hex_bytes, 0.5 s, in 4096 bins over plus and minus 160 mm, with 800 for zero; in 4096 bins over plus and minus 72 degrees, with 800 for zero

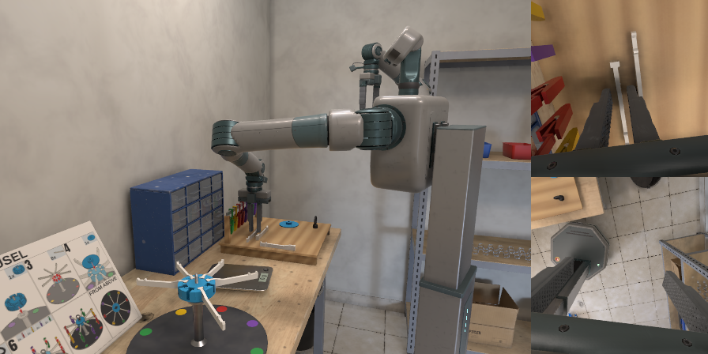R 468 23 1648, 0 100 0, 63 0 78, 128. L -44 499 1419, 1 100 0, 95 -1 -32, 22. Base. Camera 571, 0 19 98, 100 0 0

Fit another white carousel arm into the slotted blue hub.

8008008008008008000008037FC847800800800D3F800800800
